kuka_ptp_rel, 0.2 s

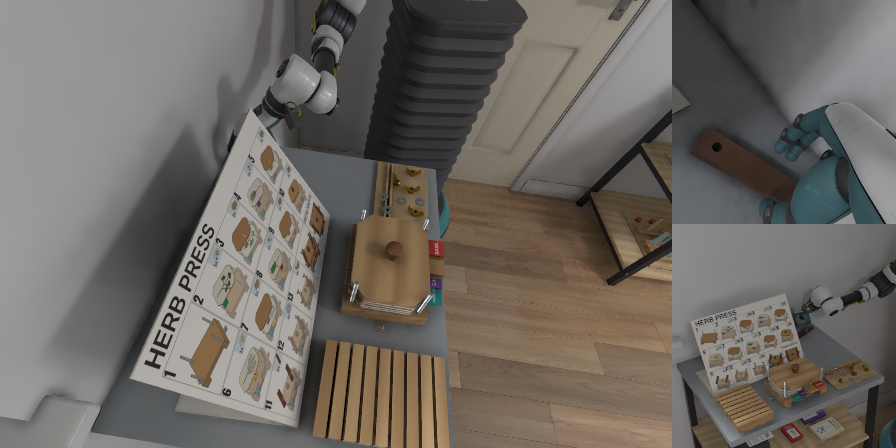R joints 10 31 80 -6 -84 78, 415 -548 39, -1 0 -100, 14 -99 0, 44, tips 15 17 124, 23 77 126, 7 76 125, -10 40 66, -21 39 60. Torso joints 400. Base. Camera 1023 -430 608, -59 9 -80, 5 100 8

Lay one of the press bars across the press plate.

PTP_REL {A1 -0.12, A2 -0.27, A3 -0.96, A4 -0.32, A5 1.42, A6 0.50}
GRIP(44.4)
